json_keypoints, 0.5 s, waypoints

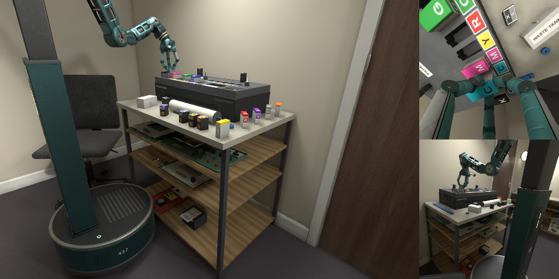R 512 89 992, 12 8 -99, -60 80 -1, 22, tips 0 -19 152, 16 9 151, -19 11 152. Base. Camera -183 -1149 1107, 58 71 -38, 78 -63 2
{"arm": {"points": [496.6, 79.8, 1110.9, 524.3, 72.6, 992.4, 499.0, 106.2, 991.9], "thumb": [0.0, -18.6, 152.1], "index": [15.6, 9.0, 151.4], "middle": [-18.5, 10.7, 152.2]}, "base": [0.0, 0.0, 0.000]}

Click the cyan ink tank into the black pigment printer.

{"arm": {"points": [506.8, 95.1, 1105.9, 522.3, 84.4, 986.6, 505.8, 106.1, 985.7], "thumb": [-1.0, -1.7, 143.3], "index": [-0.5, 2.0, 143.4], "middle": [1.5, -5.3, 140.1]}, "base": [0.2, 0.0, 0.000]}
